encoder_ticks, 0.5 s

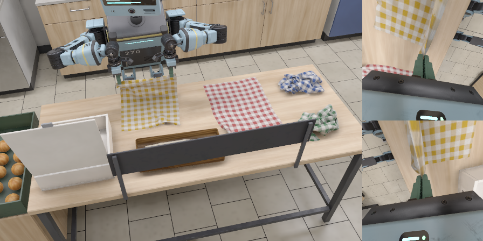R joints 131 42 -82 122 104 -98 -8, 413 -154 179, 3 1 -100, 100 -1 3, 2. L joints 135 38 -85 116 105 -97 -11, 430 142 190, 3 0 -100, -100 1 -3, 2. Torso joints 365. Base. Camera 1962 -65 1386, -69 11 -71, 19 98 -3
3540,2522,1120,3432,3228,934,1956,2,3588,2483,1075,3372,3245,946,1923,2,365,0,0,2048

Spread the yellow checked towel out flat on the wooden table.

3510,2505,1105,3339,3177,936,1873,0,3555,2448,1059,3265,3193,951,1846,0,365,0,0,2048
